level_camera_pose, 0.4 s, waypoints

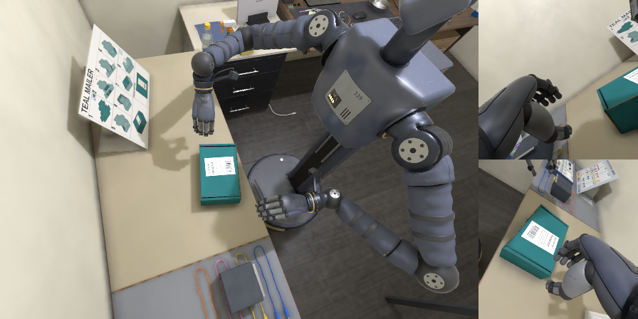R -23 757 498, 1 100 0, 9 0 -100, 38, tips 15 20 125, 21 73 126, 4 74 125, -13 74 122, -28 77 110. L 182 779 202, -71 70 -11, 69 71 12, 52, tips 15 -13 124, 21 -80 125, 4 -80 125, -13 -81 122, -28 -83 110. Base. Camera 1747, 11 90 43, 99 -12 0
R494689375501600500509500400038t500500500i500500500m500500500r500500500l500500500 L545695300429570489569571512052t500500500i500500500m500500500r500500500l500500500 B500500500

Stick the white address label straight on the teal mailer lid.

R491685384501600500509500400052t500493500i500507500m500506500r500506500l500506500 Ll500499500
